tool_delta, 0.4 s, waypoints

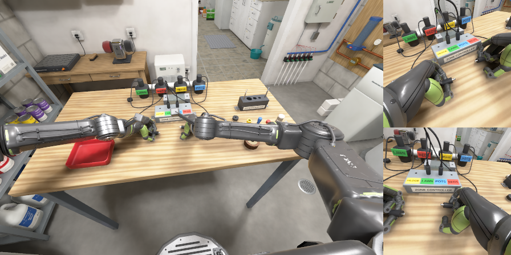R -34 507 437, -46 88 12, 25 0 97, 23, tips 17 22 106, 16 76 107, 6 44 74, -10 40 66, -21 39 59. L -153 509 416, 47 88 1, 1 0 -100, 1, tips 18 -35 104, 19 -58 105, 6 -44 71, -10 -41 63, -21 -39 57. Base. Camera 504, 0 74 67, 100 0 0

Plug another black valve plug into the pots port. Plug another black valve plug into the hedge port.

R498500502500500500477t503528490i505471488m500500494r500500495l501501496 L500500500500500500499t501492497i502509497m500500495r499500495l501500497 B500500500
